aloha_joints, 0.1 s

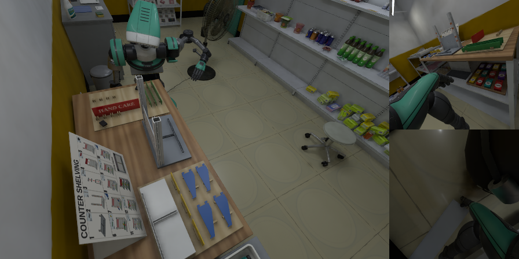R joints 38 16 -114 19 -8 -14 -1, 238 -365 74, 42 -64 -64, -31 56 -76, 96, tips 16 -12 123, 26 143 98, 9 133 117, -18 145 98, -40 123 85. L joints 116 146 -87 139 143 -58 -47, 342 346 761, 12 -40 -91, -85 43 -30, 96, tips 15 12 123, 21 -106 124, 4 -106 125, -13 -107 122, -28 -104 102. Torso joints 23. Base. Camera 1565 -96 1582, -61 26 -75, 29 95 9
[2.027, 2.554, -1.525, 2.420, 2.491, -1.011, -0.815, 1.00, 0.015, 0.012, 0.123, 0.021, -0.106, 0.124, 0.004, -0.106, 0.125, -0.013, -0.107, 0.122, -0.028, -0.104, 0.102, 0.662, 0.279, -1.987, 0.339, -0.139, -0.237, -0.017, 1.00, 0.016, -0.012, 0.123, 0.026, 0.143, 0.098, 0.009, 0.133, 0.117, -0.018, 0.145, 0.098, -0.040, 0.123, 0.085, 0.023, 0.000, 0.000, 0.000]

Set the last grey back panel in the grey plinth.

[2.027, 2.554, -1.522, 2.421, 2.491, -1.010, -0.812, 1.00, 0.015, 0.012, 0.123, 0.021, -0.106, 0.124, 0.004, -0.106, 0.125, -0.013, -0.107, 0.122, -0.028, -0.104, 0.102, 0.650, 0.256, -1.987, 0.295, -0.137, -0.250, -0.021, 1.00, 0.015, -0.012, 0.123, 0.026, 0.144, 0.096, -0.002, 0.127, 0.122, -0.018, 0.145, 0.098, -0.040, 0.123, 0.085, 0.023, 0.000, 0.000, 0.000]
